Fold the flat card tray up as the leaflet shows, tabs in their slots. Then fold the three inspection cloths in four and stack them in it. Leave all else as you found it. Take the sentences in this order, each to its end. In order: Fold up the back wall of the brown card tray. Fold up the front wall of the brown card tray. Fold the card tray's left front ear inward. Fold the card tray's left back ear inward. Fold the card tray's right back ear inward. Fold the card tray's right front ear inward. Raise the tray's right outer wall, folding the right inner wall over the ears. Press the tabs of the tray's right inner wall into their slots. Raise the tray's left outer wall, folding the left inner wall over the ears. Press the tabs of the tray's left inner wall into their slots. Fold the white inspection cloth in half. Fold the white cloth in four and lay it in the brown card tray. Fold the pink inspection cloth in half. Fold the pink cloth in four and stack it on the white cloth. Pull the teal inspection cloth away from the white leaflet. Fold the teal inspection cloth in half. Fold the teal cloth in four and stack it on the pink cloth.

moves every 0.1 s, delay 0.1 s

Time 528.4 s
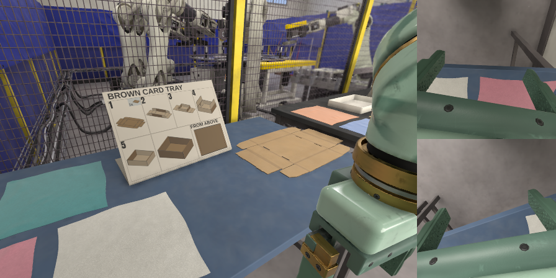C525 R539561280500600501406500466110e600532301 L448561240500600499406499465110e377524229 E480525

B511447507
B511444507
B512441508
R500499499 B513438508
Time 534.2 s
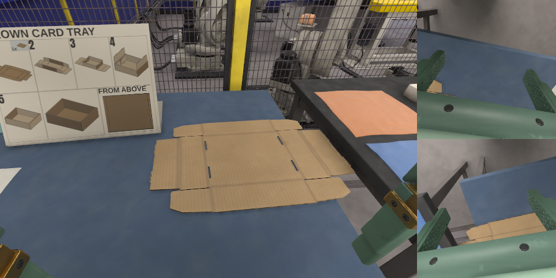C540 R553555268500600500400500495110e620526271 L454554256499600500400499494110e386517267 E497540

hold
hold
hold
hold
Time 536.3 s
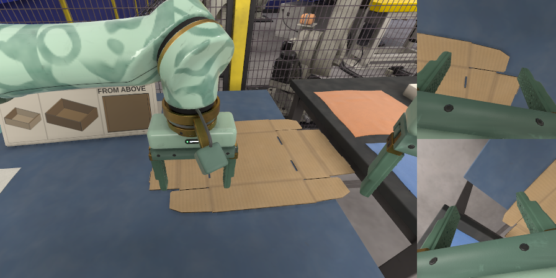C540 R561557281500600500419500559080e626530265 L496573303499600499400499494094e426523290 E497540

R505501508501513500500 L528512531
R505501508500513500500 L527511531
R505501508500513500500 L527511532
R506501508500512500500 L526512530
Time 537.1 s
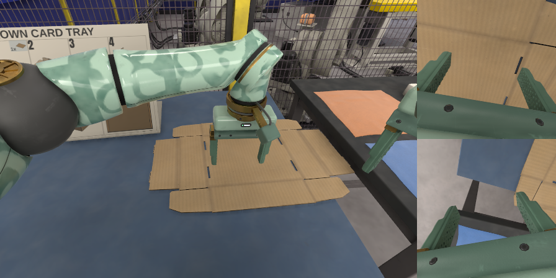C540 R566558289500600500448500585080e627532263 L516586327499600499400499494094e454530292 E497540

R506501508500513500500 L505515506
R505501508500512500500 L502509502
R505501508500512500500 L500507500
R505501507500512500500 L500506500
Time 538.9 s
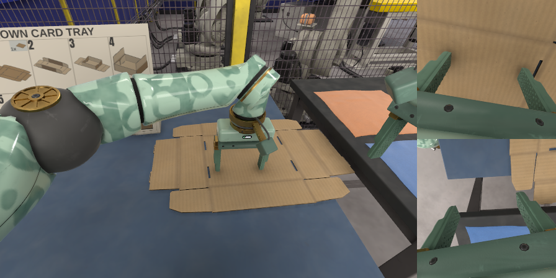C540 R570559295500600500477500597080e628533262 L519595331500600500400500494094e458536292 E497540

hold
hold
hold
L499501500
L499503500
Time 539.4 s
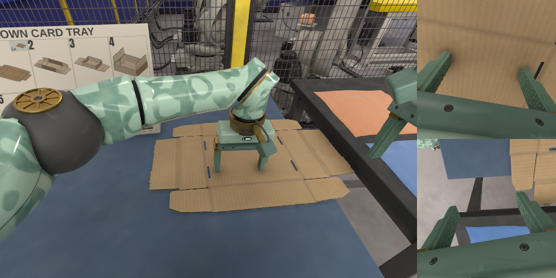C540 R570559295500600500477499597080e628533262 L519596331500600500400500494094e458536292 E497540

L500502499
hold
hold
L497502496e493505501
L493502491500500500500
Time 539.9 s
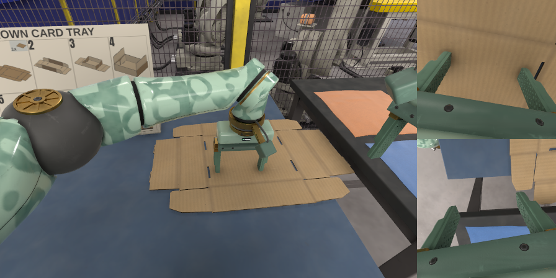C540 R570559295500600500477500597080e628533262 L519597331500600500400500494094e458537292 E497540

L488502486
L485502482
L483503480499501500500
L483503480
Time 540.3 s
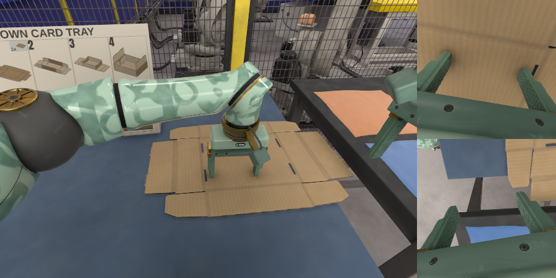C540 R570559295500600500477499597080e628533262 L514596326500600501400500494094e450537294 E497540

L483503480
L483503480
L483503480
L483503480
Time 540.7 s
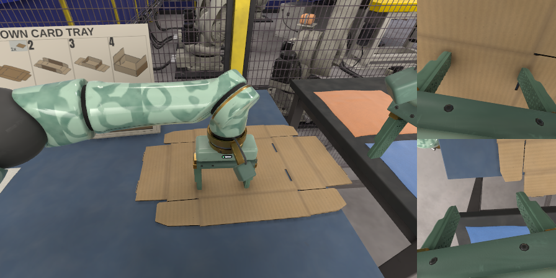C540 R570559295500600500477500597080e628533262 L507596318500600501400500495094e439536294 E497540

L484503480499501500500
L483503480
L483503480
L483503480
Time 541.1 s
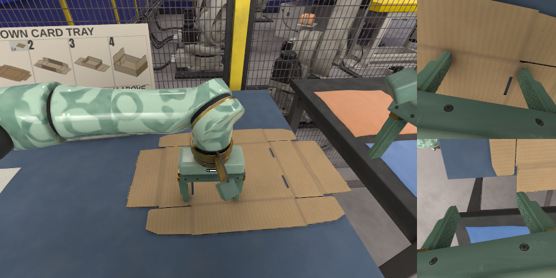C540 R570559295500600500477499597080e628533262 L500596310500600501400500496094e430536294 E497540

L484503480
L484503480
L483503480499501500500
L484503480
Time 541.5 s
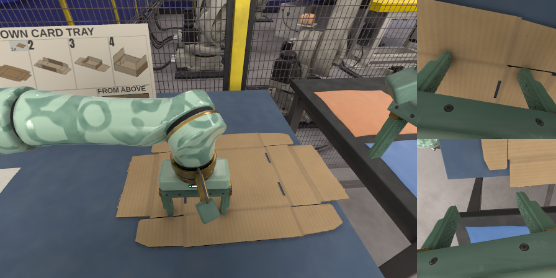C540 R570559295500600500477499597080e628533262 L493596302500600501400500496094e422536292 E497540

L487503483
L491503488e489507497
L495503494
hold
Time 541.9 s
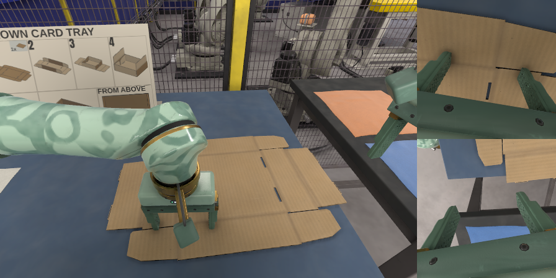C540 R570559295500600500477499597080e628533262 L488596295500600501400500497094e416537290 E497540

L499503499
hold
R498500503500500500470
R488504517499501499500 L501499501
R478509533 L504494503
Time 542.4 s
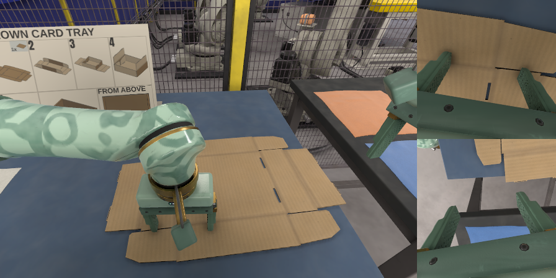C540 R569560295500600500477499597079e627533263 L487596295500600500400500497094e416537291 E497540

R473511540500502500500 L505490505500499500500
R473511540500502500500 L507490505
R473511540500502500500 L515494508500498500500
R473512541500502500500e469507529 L522498514500497500500
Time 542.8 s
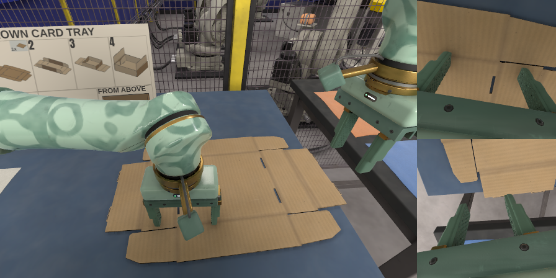C540 R559564311500600498480502598050e617533277 L490593297500600500400500496094e418535291 E497540

R474512542500502500500 L525500516500497500500
R474511542501502500500 L525500516501498499500
R473510541501503500500 L525500516501498499500
R473510540 L523500514501497500500
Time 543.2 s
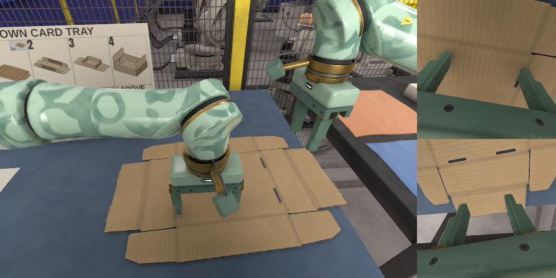C540 R547569329500600497483503598050e601534289 L500593303500600500400500492094e429535293 E497540

R473511541501502500500 L513502508
R474511539501502500500 L502504501
R474512527500502500500 L497505498500500499500
R476515515 L497505498
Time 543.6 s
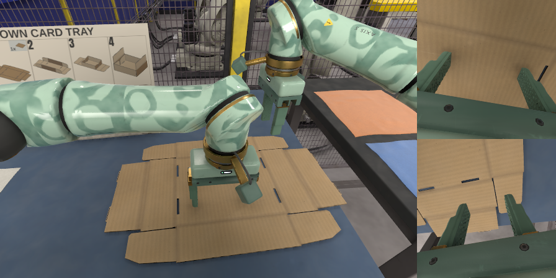C540 R535574347500600496486504599050e582534297 L506594307499600500401499490094e436535294 E497540

R477516510500501500500 L499504498
R477515509500501500500 L500503499
R476515508500501500500 L499503500
R476515508500501500500 L499503500
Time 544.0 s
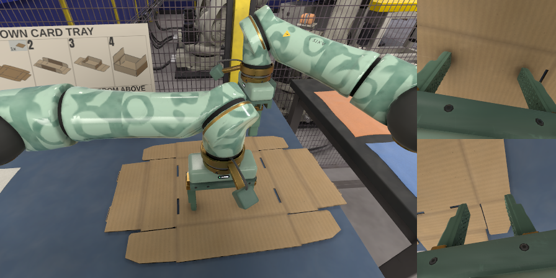C540 R524581353500600494488506599050e569537300 L505596307500600500401500490094e435537294 E497540

R477515509499501499500
R478515509499501499500
R486514505
R496513502
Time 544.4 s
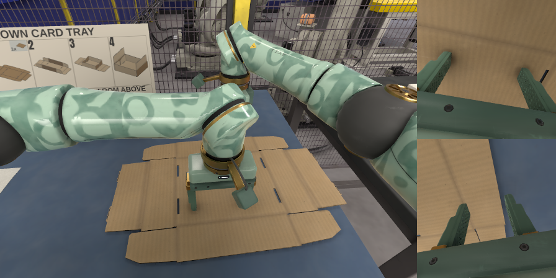C540 R514588357501600492490508599050e552539300 L505596307500600500401500490094e435537294 E497540

R500513501
R500511500
R500506499
hold
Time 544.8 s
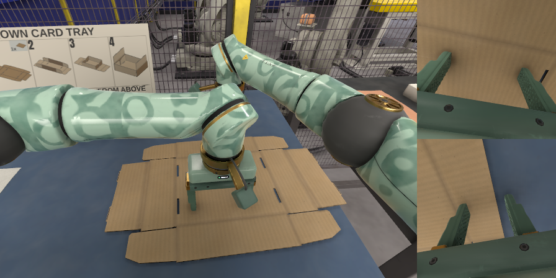C540 R513594357501600492490508599050e550543300 L505596307500600500401500490094e435537294 E497540

hold
R500500500
hold
R500501499
R500503497
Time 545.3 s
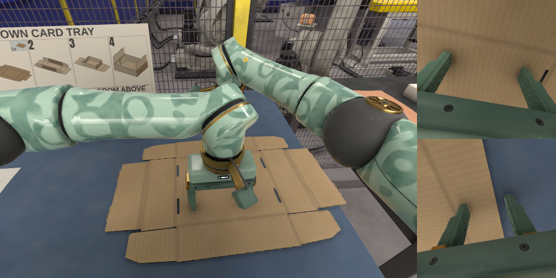C540 R513595357501600492490508599050e551543300 L505596307500600500401500490094e435537294 E497540

R501505496
R501504496
R500503497
hold
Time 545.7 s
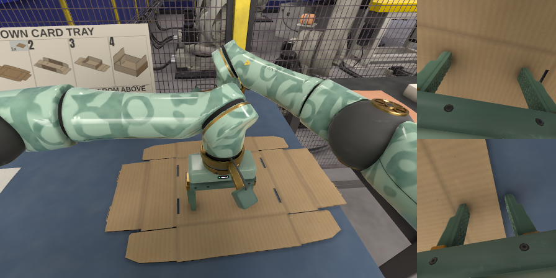C540 R513596356501600493490507599051e553544300 L505596307500600500401500490094e435537294 E497540

hold
R500501497
R500500496e502504499
R501499495
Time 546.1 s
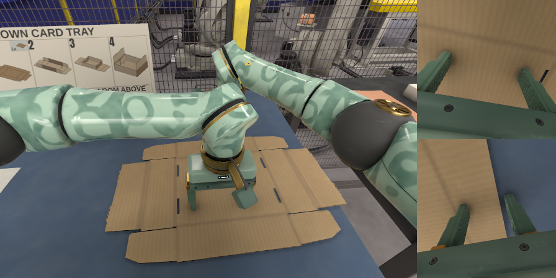C540 R513596356501600493490507599050e554544300 L505596307500600500401500490094e435537294 E497540

R501499494
R500500494
R500500495
hold
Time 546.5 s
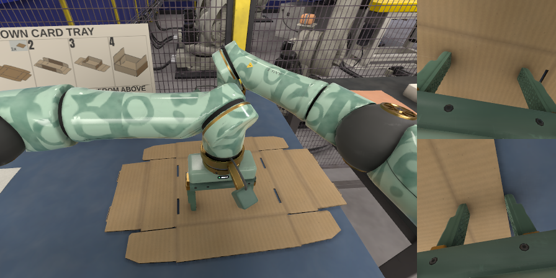C540 R513596354501600493490507599051e557546300 L505596307500600500401500490094e435537294 E497540

R500499496
R499498497
R499497498
R499495498
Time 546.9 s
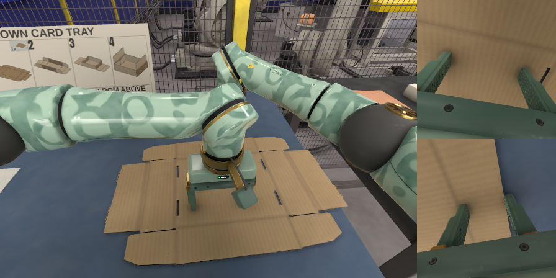C540 R513595353501600493490507599051e558546301 L505596307500600499401500490094e435537294 E497540

R500494498
R500493498
R500493499
R500494499
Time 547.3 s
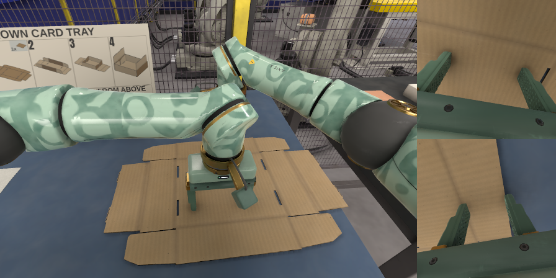C540 R513593353501600493490507599050e558544301 L505596307500600500401500490094e435537294 E497540

R500493498
R500493497
R500493497
R500493497
